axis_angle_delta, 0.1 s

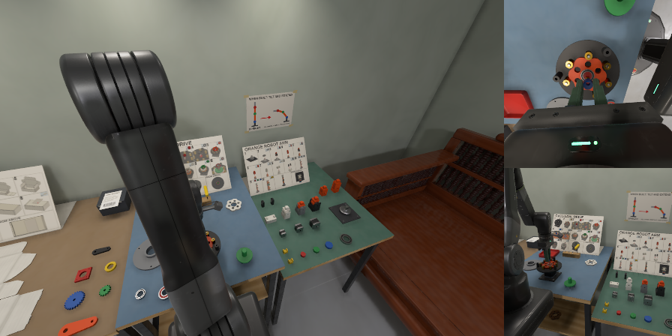R 375 12 117, 1 0 -100, -99 -13 -1, 18. Base. Camera -87 -29 740, 77 -27 -58, -33 -94 0

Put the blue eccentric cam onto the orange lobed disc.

position: -0.1 -0.1 -0.6; rotation: 0.00 -0.06 1.00 1.1; gripper: 0.0
base: 0.0 0.0 0.0
